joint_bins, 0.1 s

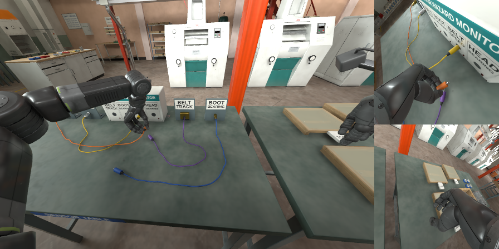R joints 143 58 -105 115 83 -98 84, 470 -293 198, 1 2 -100, 84 -54 0, 26, tips 15 26 124, 21 67 125, 4 67 125, -12 68 122, -28 70 109. L joints 122 47 -111 84 90 -100 132, 556 340 57, 7 -29 -95, 13 -95 30, 8, tips 15 -34 125, 22 -59 126, 3 -55 126, -13 -51 123, -27 -51 110. Torso joints 185. Base. Head 14 29. Camera 164 22 420, 76 21 -61, 24 -97 -4

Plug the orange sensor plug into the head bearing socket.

128 128 128 128 128 128 128 69 128 128 128 128 128 128 128 128 128 128 128 128 128 128 128 128 128 128 128 128 128 128 0 128 128 128 128 128 128 128 128 128 128 128 128 128 128 128 128 128 128 128 128 128
